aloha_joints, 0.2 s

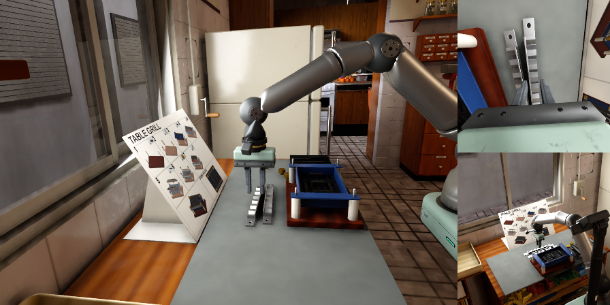R joints 4 40 17 79 -12 63 -73, 641 73 61, 0 0 -100, 100 -5 0, 26. Torso joints 480. Base. Camera 568 865 410, 17 -94 -29, -98 -17 -5
[0.062, 0.704, 0.289, 1.375, -0.204, 1.093, -1.267, 0.23, 0.480, 0.000, 0.000, 0.000]

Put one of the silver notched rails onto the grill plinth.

[0.059, 0.724, 0.285, 1.393, -0.210, 1.056, -1.261, 0.23, 0.480, 0.000, 0.000, 0.000]
